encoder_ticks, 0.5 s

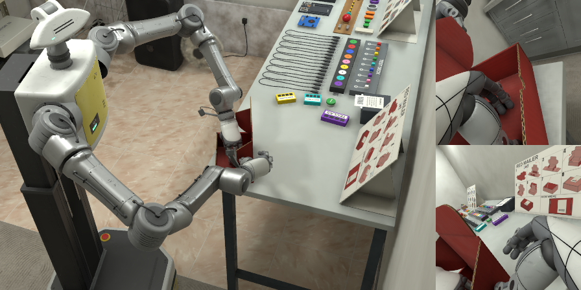R joints 57 42 -77 100 64 -11 73, 627 59 961, -31 80 -51, 93 36 -1, 47, tips 14 21 134, 24 83 136, 7 84 136, -11 84 132. L joints 62 64 -98 97 -74 16 143, 531 190 838, 1 0 -100, -45 89 -1, 50, tips 13 -18 134, 25 -84 135, 6 -83 135, -12 -84 132. Torso joints 788. Base. Camera 741 -1289 2240, -13 73 -67, 99 13 -4
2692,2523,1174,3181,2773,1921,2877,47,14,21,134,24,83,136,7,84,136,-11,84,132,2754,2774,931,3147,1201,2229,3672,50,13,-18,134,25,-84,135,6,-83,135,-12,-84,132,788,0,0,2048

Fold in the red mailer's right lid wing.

2470,2339,1419,3205,2369,1668,3064,52,13,16,134,25,83,136,7,84,136,-11,84,132,2731,2767,945,3133,1217,2232,3639,35,13,-22,134,25,-82,136,6,-83,135,-12,-84,132,788,0,0,2047
